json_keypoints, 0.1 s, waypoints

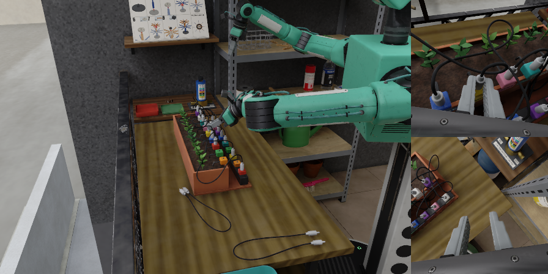R 588 -524 1204, 29 -11 -95, -21 -98 5, 30. L 660 -152 970, 79 -16 -59, -20 -98 0, 12. Base. Camera 535 1141 1569, 10 -89 -45, -99 -10 -2
{"right": {"points": [553.3, -511.2, 1318.4, 593.1, -499.7, 1203.1, 582.9, -548.2, 1205.4]}, "left": {"points": [564.7, -132.4, 1041.3, 656.4, -167.2, 970.3, 662.7, -135.9, 970.3]}, "base": [0.0, 0.0, 0.000]}

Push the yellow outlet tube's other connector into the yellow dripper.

{"right": {"points": [554.3, -511.4, 1317.6, 594.0, -500.0, 1202.3, 583.8, -548.5, 1204.6]}, "left": {"points": [566.0, -130.1, 1018.6, 658.0, -160.0, 947.0, 662.2, -140.4, 946.9]}, "base": [0.3, -0.3, -0.001]}
